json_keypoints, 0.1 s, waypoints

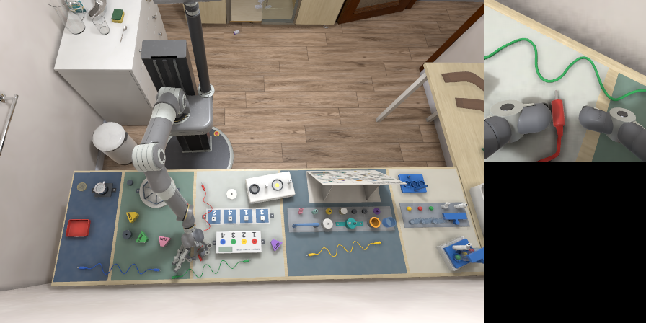R 780 81 812, 76 16 -63, 34 -92 17, 24, tips 0 -25 158, 30 125 157, 0 23 160, -30 124 158. Base. Camera 767 264 2279, -33 5 -94, 6 100 3
{"arm": {"points": [688.6, 61.5, 887.3, 772.2, 101.0, 807.7, 787.2, 60.2, 815.3], "thumb": [0.0, -24.8, 157.7], "index": [30.3, 124.8, 156.9], "middle": [0.0, 22.6, 160.2], "ring": [-30.3, 123.7, 158.0]}, "base": [0.0, 0.0, 0.000]}

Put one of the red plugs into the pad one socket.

{"arm": {"points": [692.3, 67.7, 868.5, 777.7, 103.0, 788.7, 790.5, 61.1, 796.3], "thumb": [0.0, -24.7, 158.2], "index": [30.3, 124.8, 157.0], "middle": [0.0, 22.7, 160.2], "ring": [-30.3, 125.5, 156.9]}, "base": [-0.5, 0.0, 0.000]}
